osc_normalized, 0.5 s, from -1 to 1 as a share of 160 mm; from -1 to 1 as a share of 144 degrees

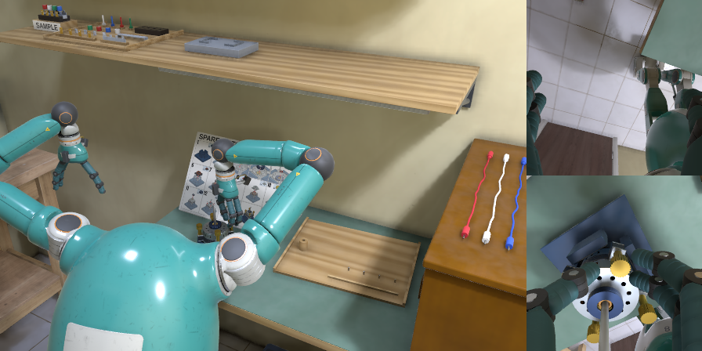R 410 -105 982, -3 -4 -100, -69 -72 5, 28, tips 0 -22 145, 12 24 147, -12 22 146. L 320 341 1095, 0 0 -100, 0 -100 0, 126, tips 0 75 145, 12 -74 147, -12 -74 147. Camera -834 -500 1815, 86 20 -46, 22 -98 0

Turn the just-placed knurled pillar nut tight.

[0.003, -0.002, 0.001, 0.000, 0.000, 0.034, 0.82, 0.000, 0.040, 0.000, 0.000, -0.047, -0.001, 0.000, -0.048, 0.000, 0.002, -0.003, 0.000, 0.000, 0.000, 0.000, -1.00, 0.000, 0.000, 0.000, 0.000, 0.000, 0.000, 0.000, 0.000, 0.000]
